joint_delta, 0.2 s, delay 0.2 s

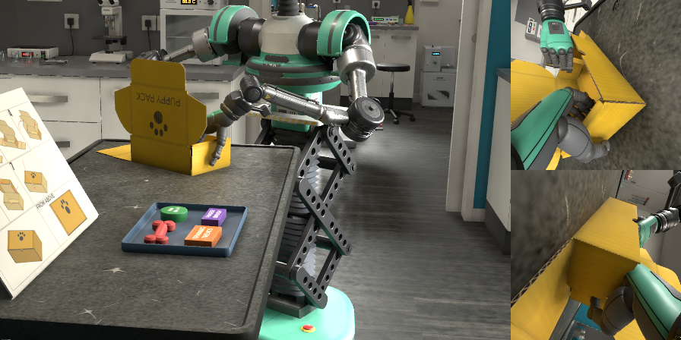R joints 53 58 -68 113 21 -17 -29, 568 -109 47, 91 1 -41, -1 100 1, 0, tips 17 36 108, 19 49 108, 6 45 63, -10 43 56, -22 42 51. L joints 46 33 -37 98 67 -71 -64, 551 93 30, 44 2 -90, 4 100 4, 50, tips 14 -16 124, 21 -82 125, 4 -78 125, -13 -79 122, -28 -81 110. Torso joints 259. Base. Camera 2000 1317 484, -78 -57 -25, -59 81 2

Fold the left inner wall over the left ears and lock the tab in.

R455490532491445515510501t503522484i504482484m500500500r500500500l501499501 L548466483439534417538509t500506500i500499500m501493500r500495500l500495500 B500500500
